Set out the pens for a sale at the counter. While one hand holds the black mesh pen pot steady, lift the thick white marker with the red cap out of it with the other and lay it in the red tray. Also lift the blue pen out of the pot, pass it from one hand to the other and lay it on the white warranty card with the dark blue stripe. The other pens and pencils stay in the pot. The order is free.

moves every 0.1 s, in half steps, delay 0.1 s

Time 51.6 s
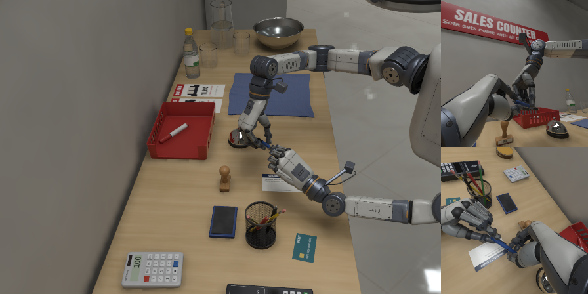C539 R523691487539592494417532454008t515532625i521555626m504555625r487553622l472555609e573655546 L530689476454525585553584504000t515464624i516444626m506456565r490458558l478459553e623684410

Rt500503499i500497499m500499500r500499499l500495500
Rt500510498i499494498m500500499r501500500
Rt501515496i499491497m501499498
Rt501517495i499491497m501497498r500499500
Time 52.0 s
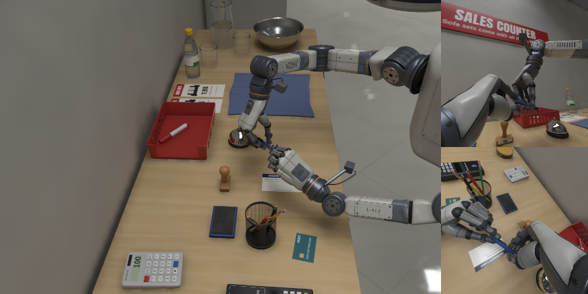C539 R523691487539592494417532454006t515534625i521555626m504555625r488554621l472551609e573655546 L530689476454525585553584504000t515464624i516444626m506456565r490458558l478459553e623684410

Rt501515495m501495498
Ri499490496m500495498
hold
Rr501498499
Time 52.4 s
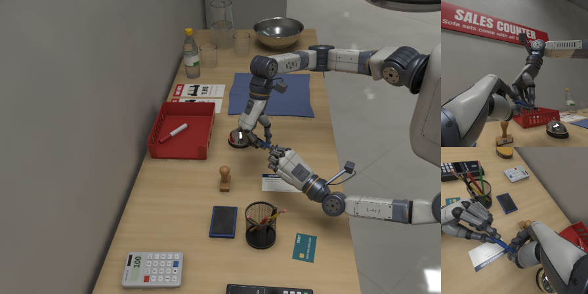C539 R523691487539592494417532454005t515535624i521554626m504555625r487554621l472550609e573655546 L530689476454525585553584504000t515464624i516444626m506456565r490458558l478459553e623684410

hold
Lt500497499i501503499
Rr500499500 Lt501500500i500501500
Lt500502500i500498500
Lt500504500i499496500
Lt500511500i499488499m500500502r500500502l500500502
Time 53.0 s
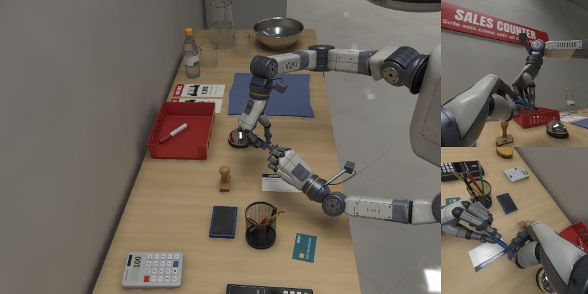C539 R523691487539592494417532454005t515534624i521554626m504555625r488553621l472550609e573655546 L530689476454525585553584504002t515466624i516442626m506456565r490458558l478459553e623684410

Lt500511500i499488499r500502503l501502503
Lt500507500m500503505r500503504l501502503
Li500497500m500502505r500502503l501501503
Lm500501504r500500502
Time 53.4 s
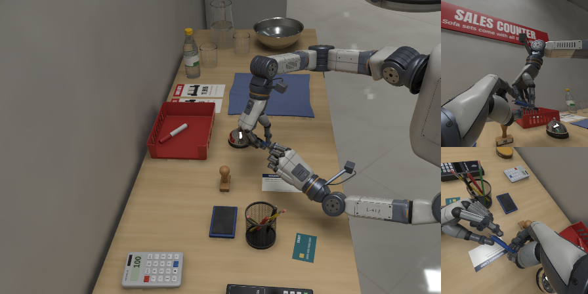C539 R523691487539592494417532454005t515535624i521555626m504555625r488553621l472550609e573655546 L530689476454525585553585504017t515476624i515430625m506457569r490461562l479461556e623684410

Lm500500502r500500502l500500502
L508496488m500500502r500500502l500500502e506500480
L520488469m500500502r500500502e516502450
L537480452500498502500m500499502l500500502e532504428
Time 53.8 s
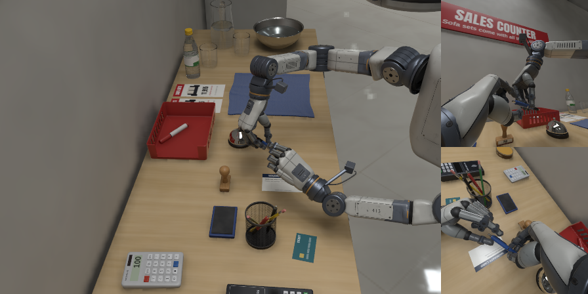C539 R523691487539592494417532454005t515535624i521555626m504555625r488553621l472550609e573656546 L531688474454525585553584504017t515476624i515430625m507458572r490461564l479461558e624684405

L551476440r500499501e547506421
R502502500498494502500 L563474440r500499501e559506420
R504508501497486505500 L570472445500502500500m500499501e567506427
R507512503496478509500 L575470458e569504437
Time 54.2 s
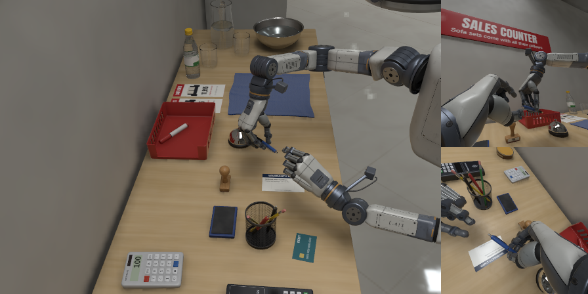C539 R524692487538592494419531451005t515535624i521555626m504555625r488553621l472550609e573657546 L543683462453525585553585505017t515476624i515430625m507457574r490460566l478461560e637686388

R507516503495468515500 L581470469
R512520500496458519500 L575474478
R520522496494450522500 L560480485
R526526488493448524500 L539488492
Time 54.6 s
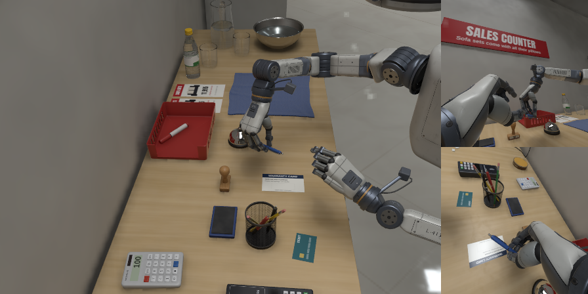C539 R525695487527596500432519429005t515535624i521555626m504555625r488553621l472550609e578664546 L560677455454525585554584504017t515476624i515430625m507457574r490460566l478461560e651686379

R531530481493446524500 L516494499
R536534476493448524500
R539538472492452522500
R535540472493462518500
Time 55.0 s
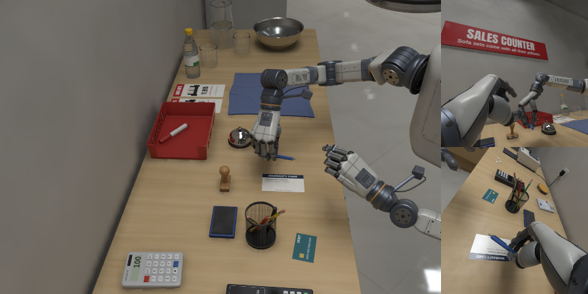C539 R532702483509600502463505407005t515535624i521555626m504555625r488553621l472550609e584672546 L563676454454525585553584504017t515476624i515430625m507457574r490460566l478461560e653686378

R528542478497470513500
R518534486497482507500
R507516494498494502500
hold
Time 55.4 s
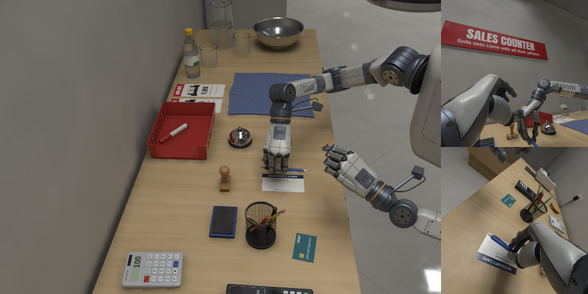C539 R537710478500600500481500402005t515535624i521555626m504555625r488553621l472550609e588676545 L563676455454525585553584504017t515476624i515430625m507457574r490460566l478461560e653686378

R500498500500500500500
hold
hold
R502516500
R504530499
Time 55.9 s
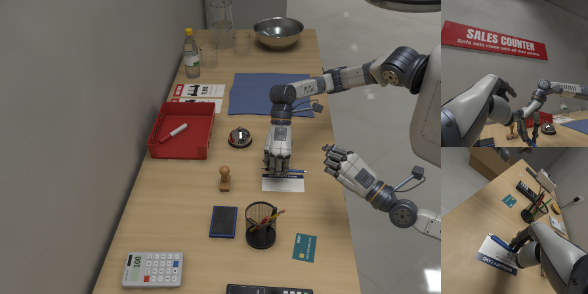C539 R537710478500600500481500402005t515535624i521555626m504555625r488553621l472550609e588676545 L563676455454525585553584504017t515476624i515430625m507457574r490460566l478461560e653686378

R505536497500498500500
R504536497
R502530500
R502524500t501511497i500492498m500497499
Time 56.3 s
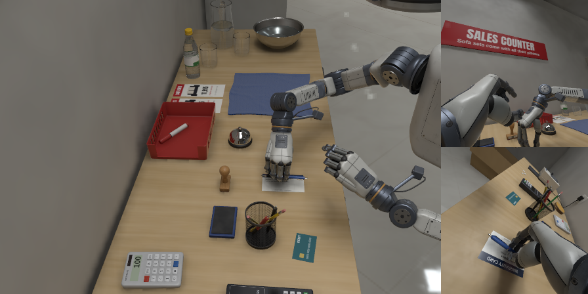C539 R538718478500600500482500402005t515535624i521555626m504555625r488553621l472550609e590678544 L563676455454525585553584504017t515476624i515430625m507457574r490460566l478461560e653686378

R502514500t500504499i500497499m500499499
Rt500499500i500501500m500501500r500501500l500501500
Rt500497500i499504500m500503500r500504500l500504500
Rt500495500i500506500m500505500r500506500l500505500
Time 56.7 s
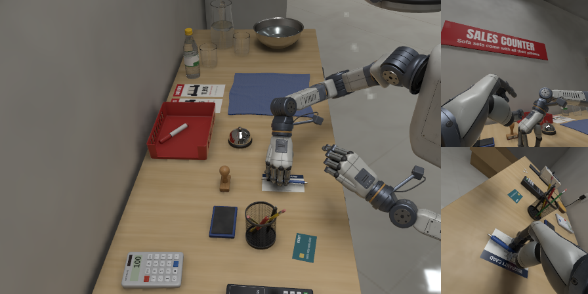C539 R538720478500600500482500402008t515533625i521556626m504556625r488553621l472551609e590679544 L563676455454525585553584504017t515476624i515430625m507457574r490460566l478461560e653686378

Rt500490499i500512500m500512500r500513500l500518500
Rt500494500i500510499m500510500r500511500l500515500
Rt500497500r500508500l500511500
Ri500502500l500505500
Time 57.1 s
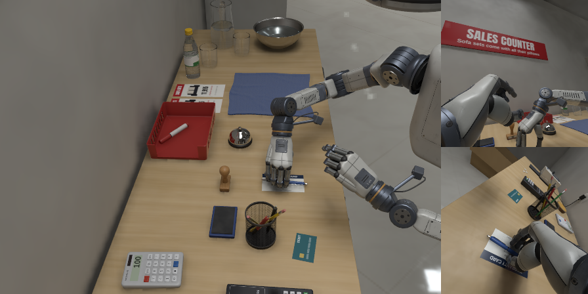C539 R538720478500600500482500402027t515525624i521567625m504567625r488566621l472567609e590679544 L563676455454525585553584504017t515476624i515430625m507457574r490460566l478461560e653686378

Rt500501500l500502500
R500498500r500501500
R500482500
R500462500t500495500i500505500m500505500r500506500l500506500
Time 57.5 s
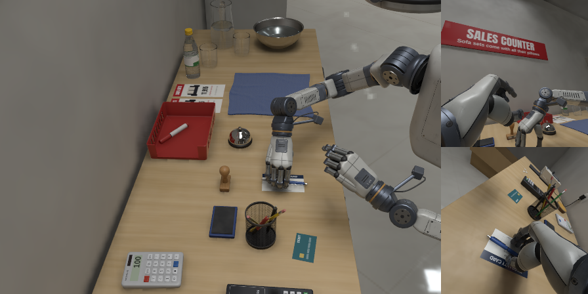C539 R538719478500600500482500402027t515526624i521568626m504568625r488568621l472570609e590678544 L563676455454525585553584504017t515476624i515430625m507457574r490460566l478461560e653686378

R498444500t500483500i500516500m500517500r500512501l500517500
R498430500m500514500r500512501
R500420500m500511500r500512500
R500420500
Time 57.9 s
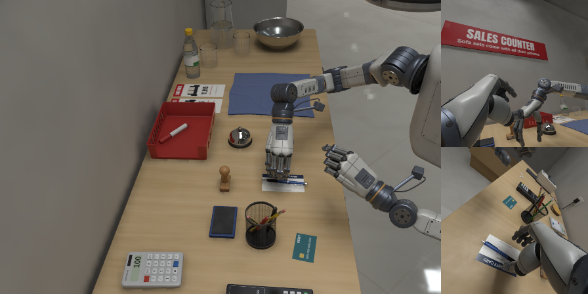C539 R538704478500600500482500402057t515510625i521583626m504582625r488581622l472586609e586674546 L563676455454525585553584504017t515476624i515430625m507457574r490460566l478461560e653686378

R500432500
R500448500
R500470500
hold
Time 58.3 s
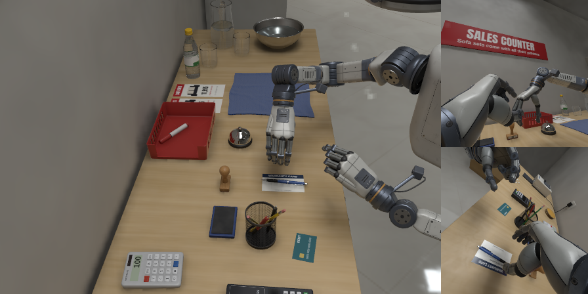C539 R538693478500600500482500402060t515509624i521584626m504584625r488585622l472586609e582670546 L563676455454525585553584504017t515476624i515430625m507457574r490460566l478461560e653686378

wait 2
Ri500502500
Rt500495501i499507501m500488496r500493499l500499500
Rt500488500i497514500m501470481r500473489l503482500
Rt500482499i495515499m502463462r502457465l506459486
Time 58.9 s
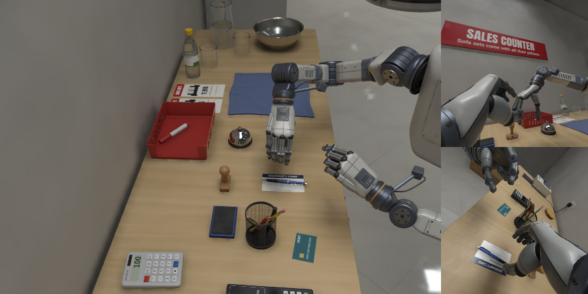C539 R538693478500600500482500402062t515504625i520591627m504570620r487575619l473582610e582670546 L563676455454525585553584504017t515476624i515430625m507457574r490460566l478461560e653686378

Rt500484498i496514497m502473458r503464450l506454462
Ri497509498r502483457l504472453
Rm501497488l501492466
Rm500499494l499502487
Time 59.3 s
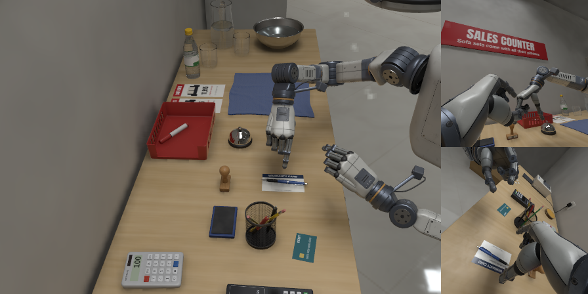C539 R538693478500600500482500402072t515488623i515606624m506544579r490540568l479538564e582670546 L563676455454525585553584504017t515476624i515430625m507457574r490460566l478461560e653686378

Rm500500496l500501496
R496498493498498500500t500507501i500486502l501501497
R486494472495492503500t500511501i500482502l501500498
R476488452491486508500t500515501
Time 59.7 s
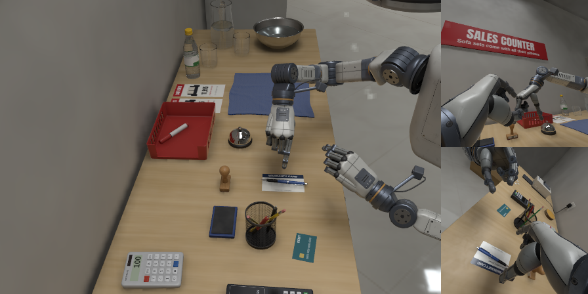C539 R537692475499600498485498401060t515494624i515594626m506544575r490540566l479539560e580669545 L563676455454525585553585504017t515476624i515430625m507457574r490460566l478461560e653686378

R468482435490484512500t500512500i500489500e450456488
R467478427493482516500t500512500i500489500e443446481
R470480433497484517500t500513500i500489500e448458474
R475482440501490516500t500513500i500489500e457496458
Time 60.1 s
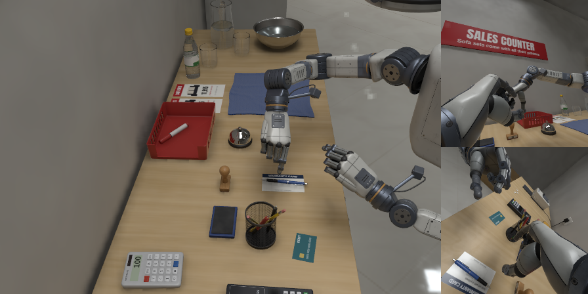C539 R530689461490599494498493400037t515510624i515580626m506544575r490540566l479539560e569659541 L563676455454525585553585504017t515476624i515430625m507457574r490460566l478461560e653686378

R478484443503492514500t500511500i500488500e461530441
R480484443505490513500t500509500i500488500e465544430
R480482433510490516500t500509500i500494500e461540408
R476478415519490523500t500506500e452522385
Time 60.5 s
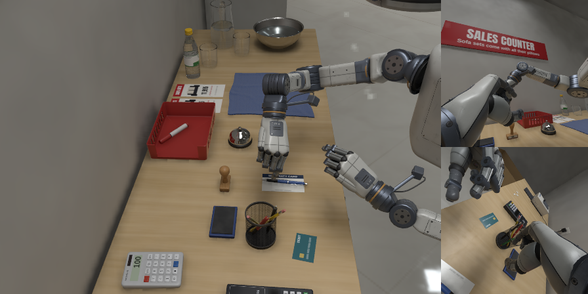C539 R525685448479598497505498400018t515522625i515567626m506544575r490540566l479539560e560667525 L563676455454525585553584504017t515476624i515430625m507457574r490460566l478461560e653686378

R473476399526490527500t500503499i500493498m500500499r500500499l500500499
R471474388535490532500t500504500i500498500m500500499l501500500
R472478383541490532500t500504499i500495499l500500499
R473486391543492532500t500509498i501493498m500500497r500501498l500501498
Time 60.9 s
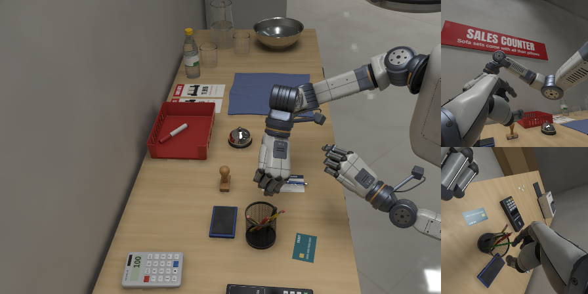C539 R517680425458589519510526404011t515528624i515564625m506543574r490540566l479539559e550661493 L563676455454525585553584504017t515476624i515430625m507457574r490460566l478461560e653686378

R478498413541494528500t500501500i500498500m500500501r500500501l500501500
R481514439533494522500t500504499i500496499m500500499r500500499l500500499 L500500500498500500500
R484524462523496514500t500497501i499506501m500500502r500500501l500500501
R490518484511498506500t500498501r500500501l500499501
